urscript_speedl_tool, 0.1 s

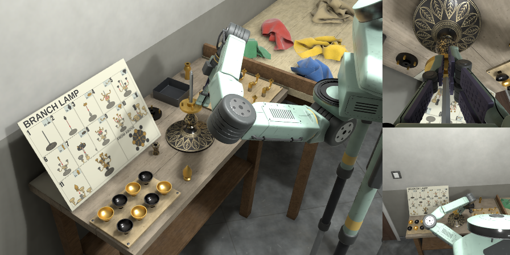R 53 835 1141, -38 93 -6, 17 1 -99, 6. Base. Camera 981, 1 64 77, 100 -2 0

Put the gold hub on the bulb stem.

speedl(in_tool([0.019, 0.000, 0.054, 0.00, 0.00, 0.00]), a=5)
rq_move(255)
set_base([0.000, 0.000, 0.00])
